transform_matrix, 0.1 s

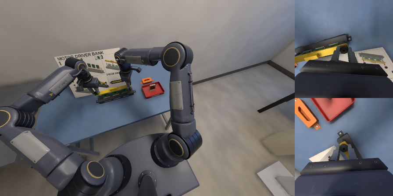R 544 -69 105, 0 0 -100, -88 48 0, 25. L 547 167 106, 1 0 -100, 36 93 0, 25. Base. Camera 40 -24 646, 52 -19 -83, -35 -94 0
right matrix: -0.475 -0.880 -0.003 0.544 -0.880 0.475 -0.001 -0.069 0.002 0.002 -1.000 0.105; gripper: 0.025
left matrix: -0.932 0.362 0.005 0.547 0.362 0.932 0.000 0.167 -0.005 0.002 -1.000 0.106; gripper: 0.025
base: 0.000 0.000 0.000

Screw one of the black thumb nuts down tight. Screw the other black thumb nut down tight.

right matrix: -0.475 -0.880 -0.004 0.545 -0.880 0.475 -0.002 -0.068 0.003 0.002 -1.000 0.104; gripper: 0.035
left matrix: -0.932 0.362 0.005 0.547 0.362 0.932 0.000 0.167 -0.005 0.001 -1.000 0.105; gripper: 0.040
